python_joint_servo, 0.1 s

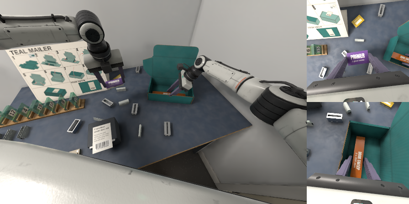R joints 77 7 -90 38 112 -68 -72, 601 9 22, -5 50 -86, 100 9 0, 48. L joints 110 54 -108 109 86 -84 87, 491 293 163, 21 14 -97, 56 -83 0, 82. Torso joints 348. Base. Head 12 52. Camera 143 16 510, 60 13 -79, 21 -98 0
right.servo_j([1.346, 0.121, -1.565, 0.665, 1.957, -1.179, -1.257])
right.gripper.move(0.048)
left.servo_j([1.919, 0.944, -1.878, 1.895, 1.496, -1.474, 1.527])
left.gripper.move(0.082)
torso.move(0.348)
base.move(0.000, 0.000, 0.000)
head.move(0.209, 0.909)

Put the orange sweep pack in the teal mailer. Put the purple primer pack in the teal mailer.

right.servo_j([1.371, 0.139, -1.555, 0.704, 1.952, -1.198, -1.226])
left.servo_j([1.899, 0.891, -1.869, 1.858, 1.496, -1.458, 1.511])
left.gripper.move(0.073)
head.move(0.207, 0.907)
